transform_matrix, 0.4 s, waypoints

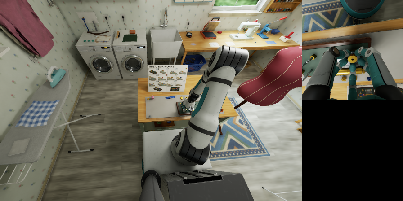R 430 -187 73, 0 0 -100, 89 46 0, 29, tips 0 -22 147, 22 -7 147, 13 18 147, -13 19 147, -22 -7 146. Base. Camera 3 194 941, 53 -5 -84, -9 -100 1
matrix: -0.461 0.887 0.002 0.430 0.887 0.461 -0.002 -0.187 -0.003 0.001 -1.000 0.073; gripper: 0.029; thumb: 0.000 -0.022 0.147; index: 0.022 -0.007 0.147; middle: 0.013 0.018 0.147; ring: -0.013 0.019 0.147; little: -0.022 -0.007 0.146
base: 0.000 0.000 0.000

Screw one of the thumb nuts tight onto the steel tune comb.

matrix: -0.972 0.237 0.005 0.430 0.237 0.972 -0.001 -0.186 -0.005 0.000 -1.000 0.072; thumb: 0.000 -0.021 0.146; index: 0.021 -0.008 0.147
